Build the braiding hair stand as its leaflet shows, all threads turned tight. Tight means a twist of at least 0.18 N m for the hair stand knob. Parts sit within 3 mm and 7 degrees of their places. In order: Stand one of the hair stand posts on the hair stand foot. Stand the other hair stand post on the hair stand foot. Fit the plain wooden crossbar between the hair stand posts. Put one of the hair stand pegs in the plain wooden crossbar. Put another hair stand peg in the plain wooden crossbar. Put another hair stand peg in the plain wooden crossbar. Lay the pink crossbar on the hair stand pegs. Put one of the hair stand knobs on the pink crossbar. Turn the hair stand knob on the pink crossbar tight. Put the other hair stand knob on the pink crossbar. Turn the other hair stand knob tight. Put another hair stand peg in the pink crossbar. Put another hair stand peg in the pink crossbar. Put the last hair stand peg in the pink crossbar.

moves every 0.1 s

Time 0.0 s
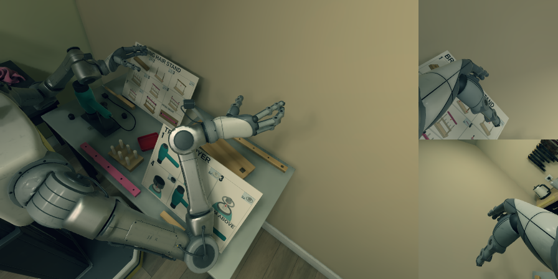C551 R546595364558495581577471443104t509490633i525612635m507613635r489613631e511673286 L440634464600497494494514401104t509510633i525388635m507387635r489387631e318689449

R499499499 L499499499
R499497499 L499497499
R499491499e500493501 L499491499e501492500
R499484500e499485501 L499484500e500484499
R498476499e500478501 L499477499e500478500
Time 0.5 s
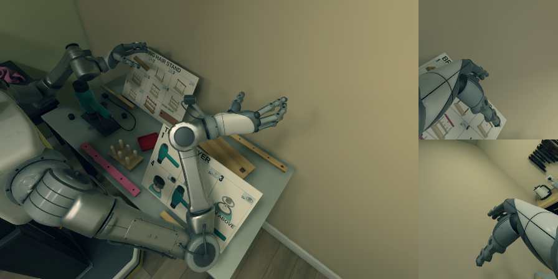C551 R546590364558495581577471443104t509490633i525612635m507613635r489613631e511670286 L441629464600497494494513401104t509510633i525388635m506387635r489387631e318686449

R498472499e502475503 L499473499e502475503
R499472499e502475503 L499472499e502475503
R499474500e501476502 L499474500e501476502
R499476500e501477501 L499476500e501477501
R498477499e500479500 L499478499e500478500
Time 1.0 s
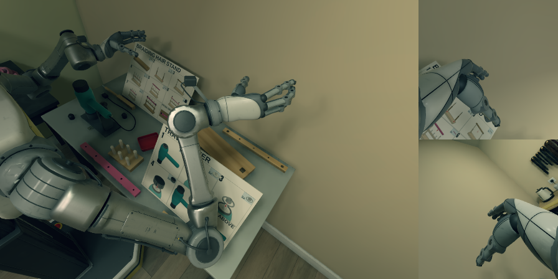C551 R546576364558495581577471443104t509490633i525612635m507613635r489613631e512655287 L441615464600497494494513401104t509510633i525388635m507387635r489387631e319671450

R499477499e500479500 L499477499e501478500
R499477499e500479501 L499477499e501478500
R499477499e500479501 L499477500e501478500
R499481499e498481499 L499481500e499480498
R498488499e496487497 L498488499e497485496
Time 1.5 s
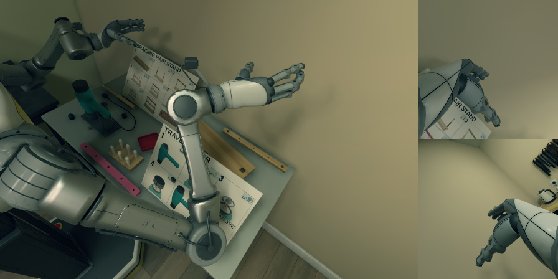C551 R546566364558496581577471443104t509490633i525612635m507613635r489613631e512646287 L441605464600497494494514401104t509510633i525388635m507387635r489387631e319662449

L498495499
hold
hold
R500498500
hold
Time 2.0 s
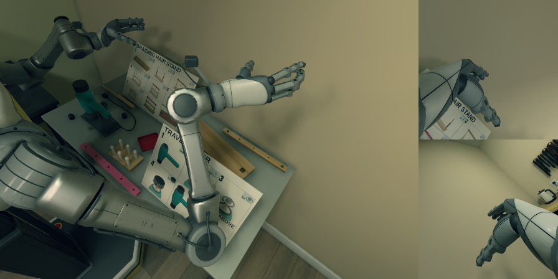C551 R546566364558496581577471443104t509490633i525612635m507613635r489613631e511645286 L441605464600497494494513401104t509510633i525388635m507387635r489387631e318660449

hold
Rr500495501
Rr499471498
Ri501500500r499437474
Rr501439447
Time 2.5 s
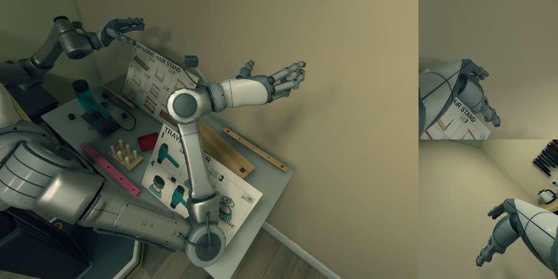C551 R546566364558495581577471443104t509490633i525612635m507613635r483562618e511645286 L440605464600497494494513401104t509510633i525388635m507387635r489387631e318660449

Rr505466447 L499499499
Rr502493469
Rr499498491
Rr500499495
R498495500499500499500t501505501i500497501m500497500r500500496
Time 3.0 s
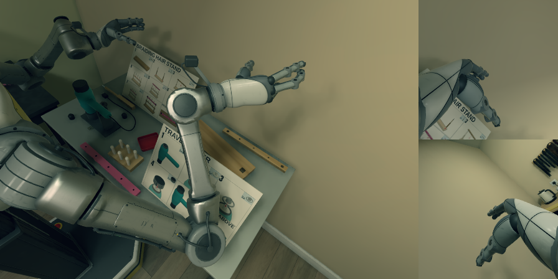C551 R546566364558496581577471443104t509490633i526612635m507613635r489543573e511645286 L440605464600497494494513401104t509510633i525388635m507387635r489387631e318660449

R497484502498500497500t501508501i500493501m500494500
R496471505496499495500t502510500i500490500m500491500e513476506
R494458509493498492500t502510500i500490499m500490500e518463505
R492452512490498489500t502510500i500491499m500489500e519456502
R490452513488498487500t502510500i500491500m500489500e517455500
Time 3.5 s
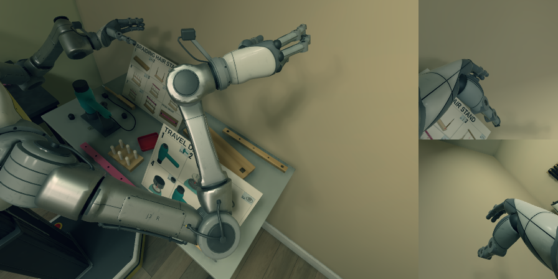C551 R543548369556497583573455449076t511506634i526597635m506598635r489544571e518631288 L441605464600497494494513401104t509510633i525388635m507387635r489387631e318660449

R489456514488497486500t502510500i500490500m500489500e513460496
R488461515487497486500t502511500i500490500m500489500e510464496
R488466515487497485500t502510500i500489500m500489500e506466496
R487471515487497485500t502510500i500489500m500489500e504471493
R487476515488497485500t499500500i500499500m500499500e502473492
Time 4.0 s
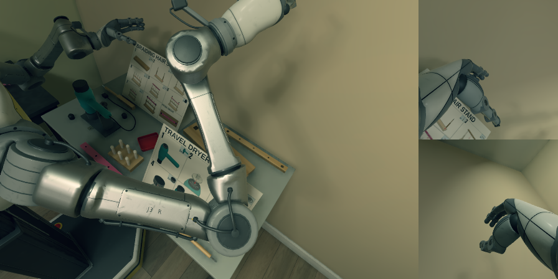C551 R538531377553502585559427465043t514521634i526581635m506581635r489544571e523611286 L441605464600497494494513401104t509510633i525388635m507387635r489387631e318660449

R487479515488497485500t500509499i499495500m500495499r500500498e502478494
R487482515487497485500t500499500i500498500m500498500r500499500e501480493
R486486515487497485500t500503500i500495500m500495500r500500501e500480494
R486488515487497485500t500505499i500497499m500497499r500500501e499482491
R486491514487497485500t500499500i500499500m501500500e499482492
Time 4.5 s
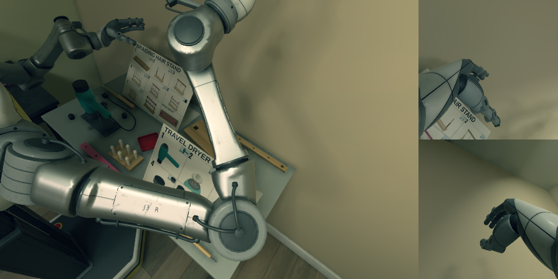C551 R531524385551508586538409486035t515526633i525576635m506577635r489543571e523600282 L440605464600497494494513401104t509510633i525388635m507387635r489387631e318660449

R486494514487497485500t500499500m501500500e499485493
R486497514488497485500t500506500i500496500m500496500r500500498e499487492
R486499514488497485500t500499500i500501500m500501500r501500500
R486501513488496485500t500499500i500501500m500501500r500500501
R486503512487496485500r500500501
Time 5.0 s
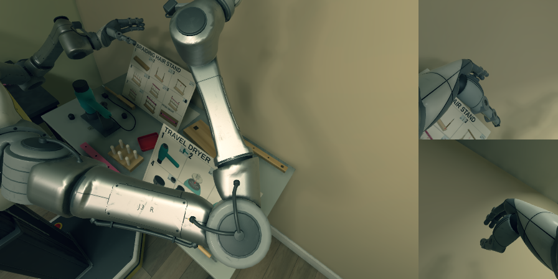C551 R525523392549513586512401507037t514524634i525577635m507578635r490543571e522591278 L441605464600497494494513401104t509510633i525388635m507387635r489387631e318661449

R485506511487496485500
R485507511488496485500
R486510511488496485500
R487512510488496485500
R487514509487496485500
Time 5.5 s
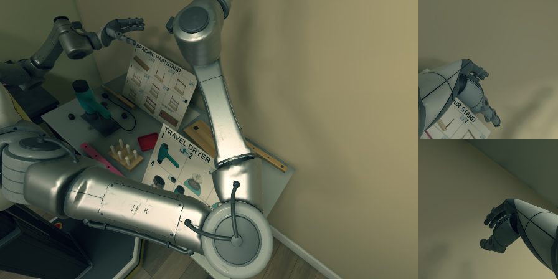C551 R518528398549517586484405528037t514524634i525577635m507578635r489543571e521586274 L441605464600497494494513401104t509510633i525388635m507387635r489387631e318660449

R486515508487496485500
R486517507488495485500
R487519506488495486500
R488521505488495486500
R488522504488494485500
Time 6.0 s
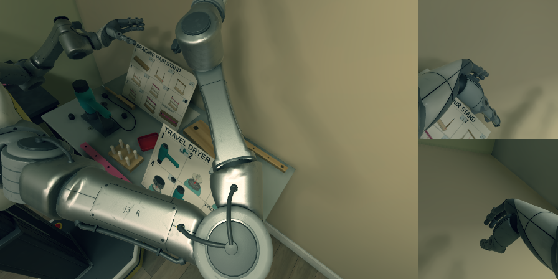C551 R512538401548522585458421544037t514524634i525577635m507578635r489543571e518580269 L441605464600497494494513401104t509510633i525388635m507387635r489387631e318660449

R488524502488494485500
R489526501488494486500
R489527500488494486500
R490527499487493486500
R490529497487493486500
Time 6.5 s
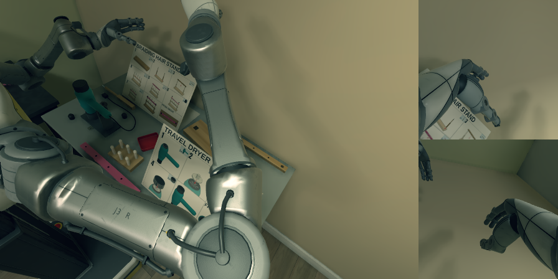C551 R506554401545527585432449552037t514524634i525577635m507578635r489543571e514573262 L441605464600497494494513401104t509510633i525388635m507387635r489387631e318660449

R491530495488493487500
R491532494488493487500
R492532492488492487500
R492533490488491487500
R492535489488491487500
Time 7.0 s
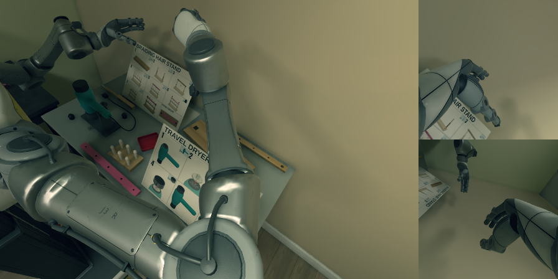C551 R503570398541533585417475550037t514524634i525577635m507578635r489543571e510568258 L440605464600497494494513401104t509510633i525388635m507387635r489387631e318660449

R493537488488491488500
R494537486487491488500
R495537484487490488500
R495538482487490489500
R495539481487490489500
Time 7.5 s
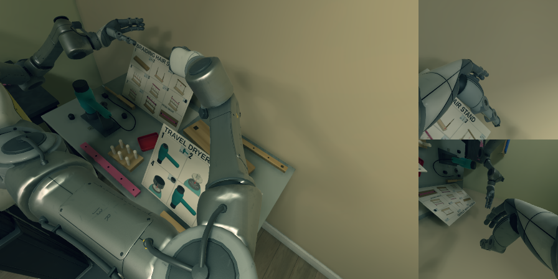C551 R500590390535542584407504537037t514524634i525577635m507578635r489543571e508566255 L441605464600497494494513401104t509510633i525388635m507387635r489387631e318660449

R495538480487489489500
R496539478487488490500
R496540476487488491500
R496540474487488491500
R497540472487488491500
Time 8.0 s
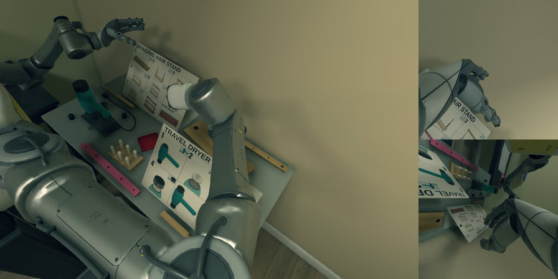C551 R498611378526553581405527513037t514524634i525577635m507578635r489543571e506567252 L441605464600497494494513401104t509510633i525388635m507387635r489387631e318660449

R497540470487488492500
R497540469487487493500
R498541467486487493500
R499541465486487494500
R499541464486487495500
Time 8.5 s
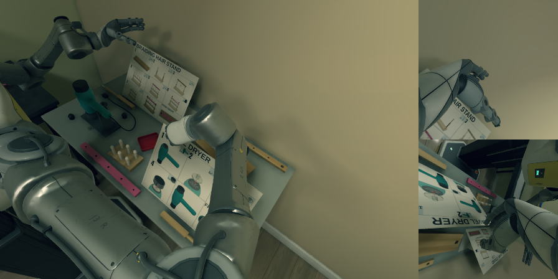C551 R498634360516567572409539484037t514524634i525577635m507578635r489543571e504568249 L441605464600497494494513401104t509510633i525388635m507387635r489387631e318660449

R499540463486487495500
R499540462487486495500
R499540461487487497500
R499539461486487498500
R500539461486487498500
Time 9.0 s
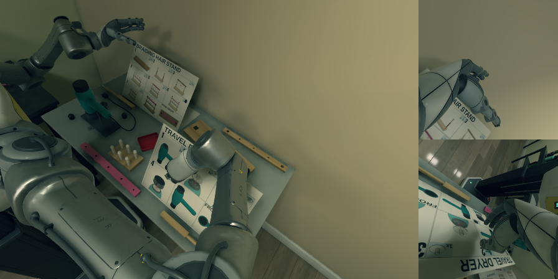C551 R498655340505581558420538454037t514524634i525577635m507578635r489543571e504570248 L441605464600497494494514401104t509510633i525388635m507387635r489387631e318660449

R500539461487488498500
R500540461487489499500
R500540462487489500500
R500541463488489501500
R500543465489490501500
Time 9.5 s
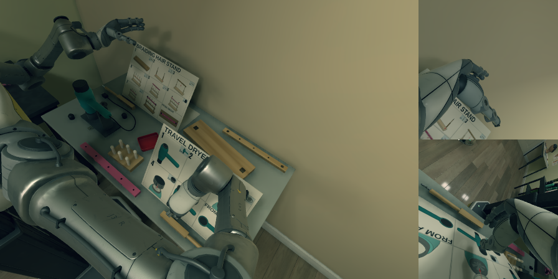C551 R499677319495591540432527432037t514524634i525577635m507578635r489543571e507575250 L441605464600497494494513401104t509510633i525388635m507387635r489387631e318660449

R499544468489491501500
R499541473491492501500
R499536479493494501500e513516515
R499526486495496500500e510513513
R499516493
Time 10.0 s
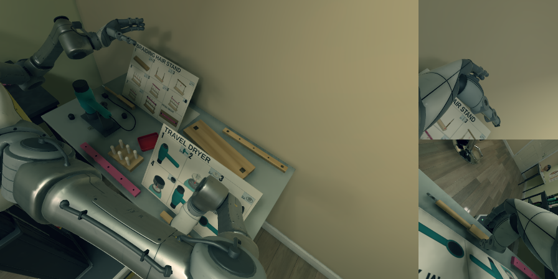C551 R499696307490596528440517422037t514524634i525577635m507578635r489543571e512583256 L441605464600497494494513401104t509510633i525388635m506387635r489387631e318660449

R499507496498499500500
hold
R499499500
hold
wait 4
R498499499
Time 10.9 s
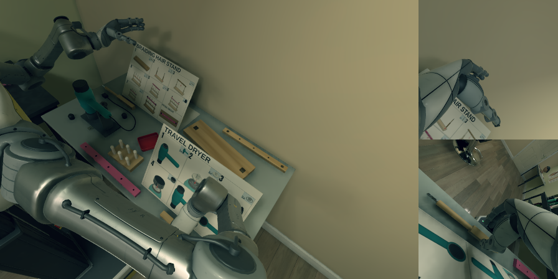C551 R499697307490596527440515421037t514524634i525577635m507578635r489543571e513584257 L441605464600497494494513401104t509510633i525388635m507387635r489387631e318660449

R498498499
hold
hold
hold
R498509502
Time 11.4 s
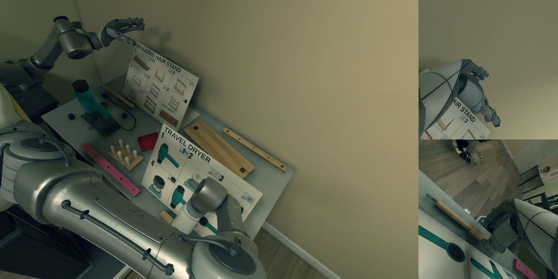C551 R499697306490596527440516422037t514524634i525577635m507578635r489543571e513584256 L441605464600497494494513401104t509510633i525388635m507387635r489387631e318660449

R496518503
R496520503
R498517502
R498515502500500499500
R497512501
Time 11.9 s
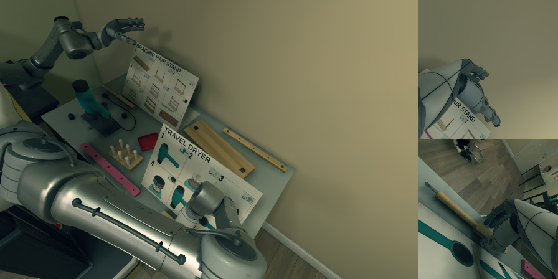C551 R498707308490596527440516421037t514524634i525577635m507578635r489543571e516591261 L441605464600497494494513401104t509510633i525388635m507387635r489387631e318660449

R498507501
hold
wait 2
Rt500501501m500499501
Rt501504500i500497500m500496500
Rt501505500m500495500
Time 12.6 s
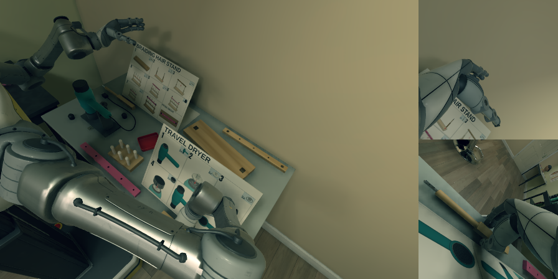C551 R497707308490596526440515421035t514525634i525576635m507576635r489543571e516592262 L440605464600497494494513401104t509510633i525388635m507387635r489387631e318660449

Rt501505500m500495500
Ri501497500m500495500
Rt500503500m500495500
Rt501504500i500497501m500495500
Ri500497501m500495500
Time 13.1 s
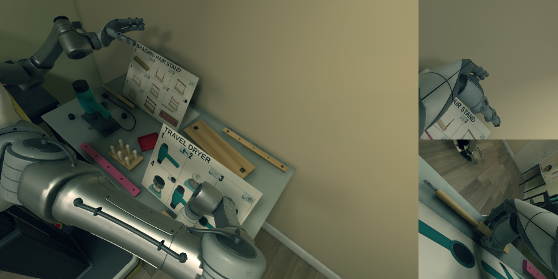C551 R497708308490596526440515421023t515531634i526572635m507569635r489543571e516592262 L440605464600497494494513401104t509510633i525388635m507387635r489387631e318660449

Rt501504500i500497500m500495500
Rt500499500i500495500m500500499
Ri500495500
Ri500496500
Rt501508498i500499499m499496499
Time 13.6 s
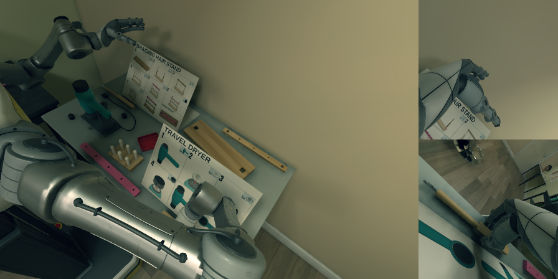C551 R498708308490596526440515422021t515530634i526567636m507568635r489543571e516592262 L441605464600497494494513401104t509510633i525388635m507387635r489387631e318660449

Rt502517496i499496498m499492498r500500497
Rt503524492i499492497m499489496
Rt502520494i499492498m500491497r500500497
R499498499t502521493i499491497m500489496r500500497
R499491498t502522493r500500497
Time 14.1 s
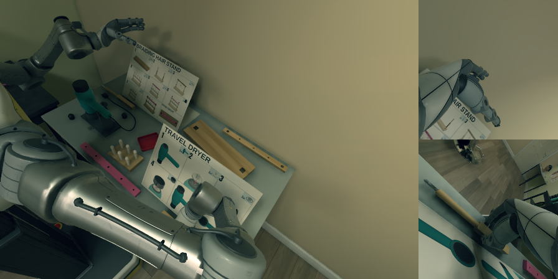C551 R498708308490596527440516421017t516533634i526567635m507566635r489543568e516592261 L441605464600497494494513401104t509510633i525388635m507387635r489387631e318660449

R500482496t501518495i499492498m499490496r500500497
R500474497500500499500t501515496i499494498m499491496r500501497
R499468499500499498500t501514496r500501497
R499458501500497495500t501515496r500501497
R499450503500496493500t501517495i498492498m499490496r500501497
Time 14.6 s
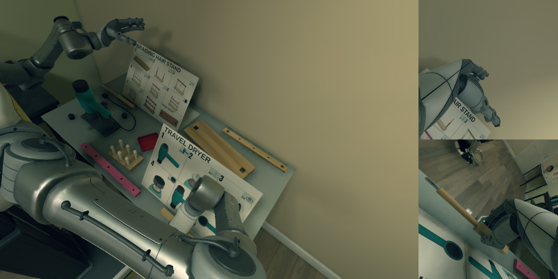C551 R498694307493596527442518420017t516533634i526567635m507566635r489545563e512583255 L441605464600497494494514401104t509510633i525388635m507387635r489387631e318661449

R498445505500495492500t501519494i498491497m499489495
R498444507500494492500t502522493i498490497m499488495r500501499
R498443509500494491500t502522493r500501499
R498444511500494490500t502521493
R499445514500493490500t501521493
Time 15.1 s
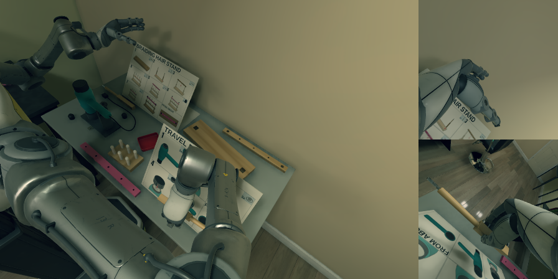C551 R498665311506596528454527415017t516534634i525567635m506566635r489546560e504570247 L441605464600497494494514401104t509510633i525388635m507387635r489387631e318661449

R499445517500493489500t501521493
R499446520500493489500t501521493
R499447523500492488500t501521493m500488494
R500449526500492488500t501521493
R500450529500492488500t501521493e518494528
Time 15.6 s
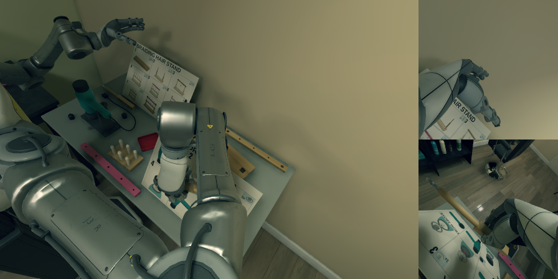C551 R499637321522593530473536411017t516534634i525567635m507566635r489546560e505566250 L441605464600497494494513401104t509510633i525388635m507387635r489387631e318661449

R500453532500492487500t501521493
R500454535501492487500t501521493
R501457538501492487500t501521493
R501459540500491486500t501521493
R501464543500491486500t501521493e516483557
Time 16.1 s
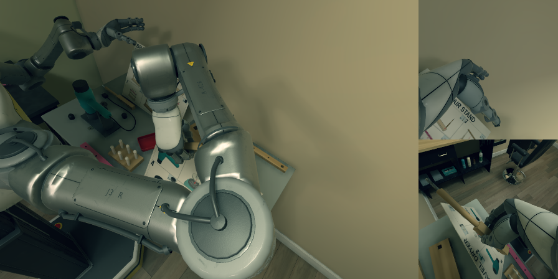C551 R500614339537586536495540409017t516534634i525567635m507566635r489546560e514562272 L441605464600497494494513401104t509510633i525388635m507387635r489387631e318661449

R501467546501491486500t500521493i499491497e508474556
R501471549501491486500t500521493e500466554
R501476551501491486500t500521493e493462553
R502482553501491486500t500521493e486461553
R503487554501491486500t500521493e482462552
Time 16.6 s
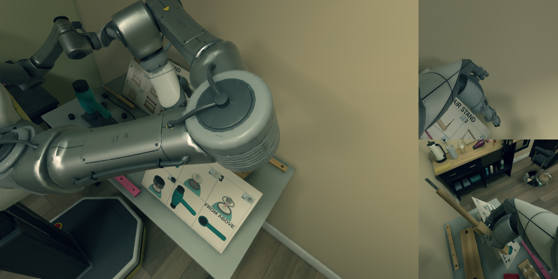C551 R501601365550575543519540410017t516534634i525567635m507566635r489546560e513545299 L440605464600497494494513401104t509510633i525388635m507387635r489387631e318660449

R503494555501491486500t500521493e478464553
R503502555501491486500t500521493e474467554
R503510554501491486500t500521493m499487494e475477556
R503516552501491486500t500521493e482493557
R503524549501490487500t500521493e489507557
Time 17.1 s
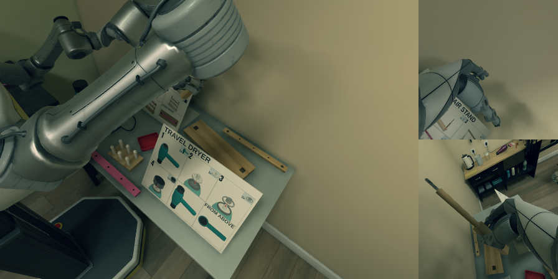C551 R503602394560560552541533415017t516534634i525567635m508566635r489546560e500531327 L440605464600497494494513401104t509510633i525388635m507387635r489387631e318661449

R504532546501490487500t500521493e491516557
R503539541501491487500t500521493
R502543537501491488500t500521493
R501547532501492488500t500521493
R501551527501492489500t500521493
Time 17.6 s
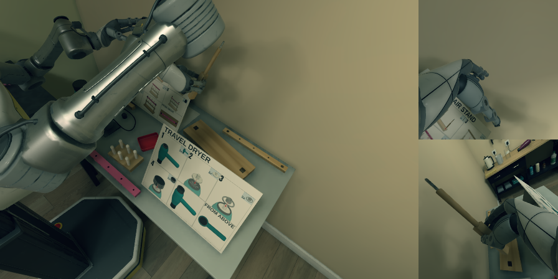C551 R505621416564545562560522423017t516534634i525567635m508566635r489546560e495543354 L440605464600497494494513401104t509510633i525388635m507387635r489387631e318660449

R501554522501492489500t500521493
R502555518501492489500t500521493
R501557514501492490500t500521493
R500558511500493491500t500520493e488551534
R500558508500494491500t500520493
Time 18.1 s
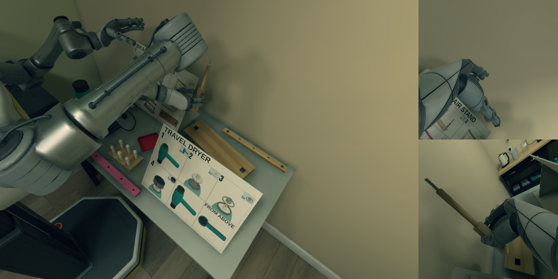C551 R505649427562532571572511432017t516533634i525567635m508566635r489546560e489566374 L440605464600497494494513401104t509510633i525388635m507387635r489387631e318660449

R500558506500494491500t500520493
R500555503500494493500t500521493
R500549500500495494500t500521493
R499536499500497496500t500521493
R499524498500498498500t500521493
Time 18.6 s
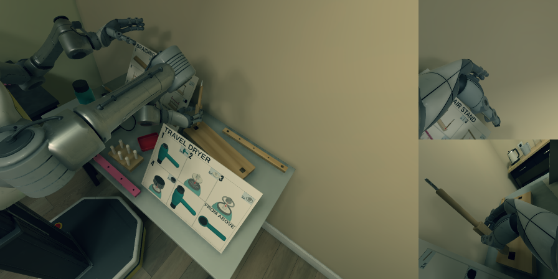C551 R506674430560524577579501438017t516533634i525567635m508566635r489546560e484591383 L440605464600497494494513401104t509510633i525388635m507387635r489387631e318660449

R499512498500499499500t500520493
R499506498t499514496i500495498m498490495
Rt499514496
Rt499514496
Rt499514496i499495499
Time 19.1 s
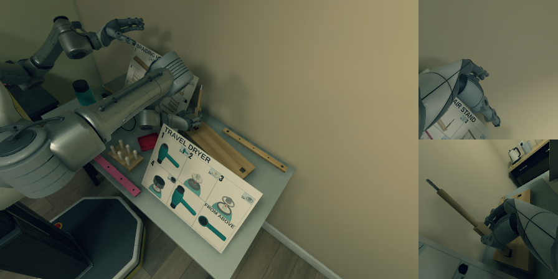C551 R505677430559523577579500439017t516533634i526567635m506566635r489546560e483594384 L440605464600497494494513401104t509510633i525388635m507387635r489387631e318660449

Rt499514496
Rt499514496
Rt499514496
R501499498t498514496
R501499497t498514496
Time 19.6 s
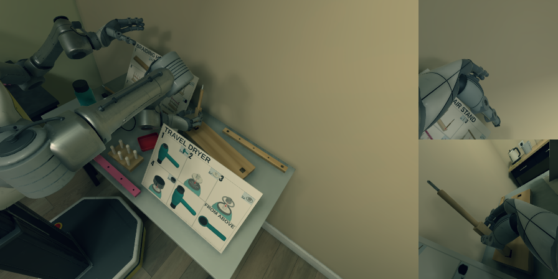C551 R506677429559523577579500439017t516533634i525567635m506566635r489546560e483594383 L440605464600497494494513401104t509510633i525388635m507387635r489387631e318660449

Rt498514496
Rt498514496
Rt498514496
Rt498514496
R500500499500501499500t498514496
R498502500500502496500t498514496
R497504501499502495500t498514496
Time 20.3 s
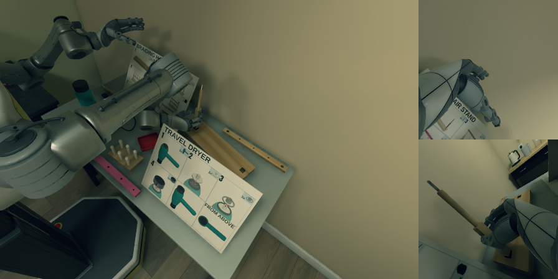C551 R505678430561522576578497438017t516533634i525567635m506566635r489546560e482596384 L440605464600497494494513401104t509510633i525388635m507387635r489387631e318660449

R498504501499502496500t498514496
R499502500t497514496
Rt497514496
R500500498t497514496
Rt497514496
Rt497514496
Rt497514496
Rt497514496
Rt497514496
